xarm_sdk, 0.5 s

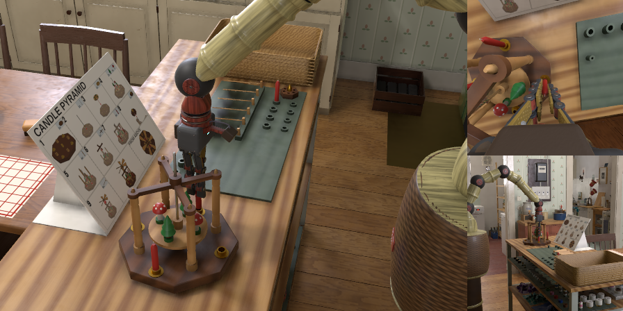R 663 57 108, -1 0 -100, -16 -99 0, 11. Base. Camera 365 1044 907, 18 -80 -57, -97 -23 2
arm.set_servo_cartesian([662.5, 57.2, 107.7, 180.0, 0.4, -9.4])
arm.set_gripper_position(70)
base.move(0.0, 0.0, 0.0)

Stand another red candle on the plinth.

arm.set_servo_cartesian([662.3, 58.1, 99.1, 179.9, 0.3, -9.4])
arm.set_gripper_position(0)
base.move(-0.1, 0.0, 0.0)
